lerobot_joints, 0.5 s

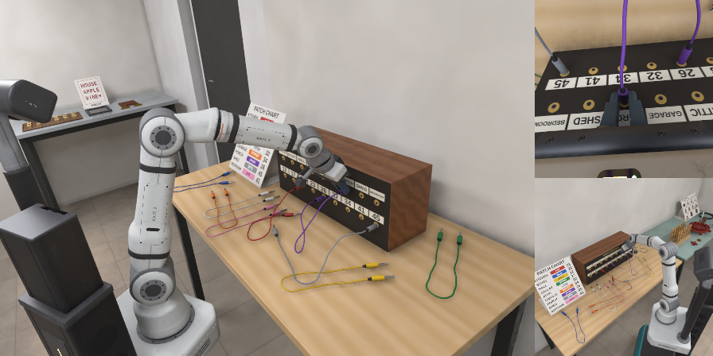R joints 43 11 101 14 37 -24, 513 -379 159, 49 -26 -83, 47 88 1, 13. Torso joints 290. Base. Camera -424 -698 682, 77 48 -43, 48 -87 -11
{"j1.pos": 43.1, "j2.pos": 10.9, "j3.pos": 100.6, "j4.pos": 14.2, "j5.pos": 36.7, "j6.pos": -23.8, "grip.pos": 12, "t1.pos": 289.9, "forward.pos": 0.0, "left.pos": 0.0, "turn_left.pos": 0.0}

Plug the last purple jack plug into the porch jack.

{"j1.pos": 43.3, "j2.pos": 9.9, "j3.pos": 102.1, "j4.pos": 15.2, "j5.pos": 35.2, "j6.pos": -24.8, "grip.pos": 0, "t1.pos": 290.0, "forward.pos": 0.1, "left.pos": 0.0, "turn_left.pos": 0.0}
